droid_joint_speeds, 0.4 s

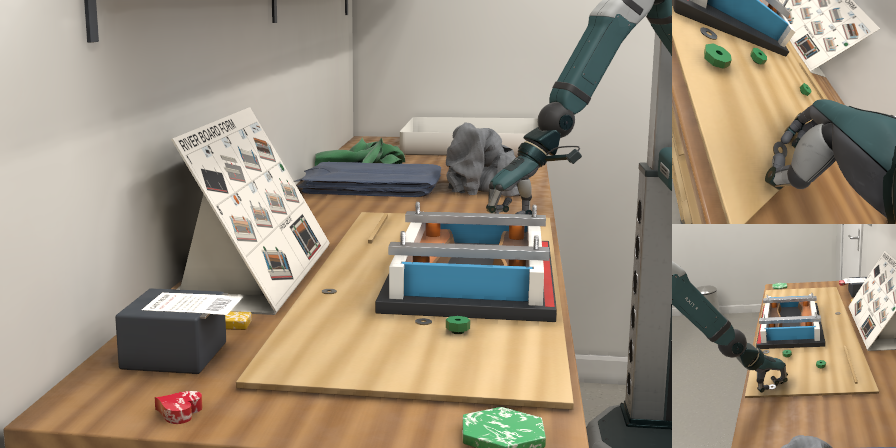R joints 60 30 118 -6 0, 344 -462 7, 1 -2 -100, 50 -87 2, 12, tips 17 24 106, 19 57 108, 6 43 74. Torso joints 595. Base. Camera 2313 -494 462, -96 -16 -23, -16 99 -1

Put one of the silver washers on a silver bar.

[0.00, 0.01, -0.01, 0.00, 0.00, 0.93, 0.000, 0.011, -0.003, -0.001, 0.000, -0.004, 0.000, 0.000, -0.008, 0.000, 0.000, 0.000, 0.000]
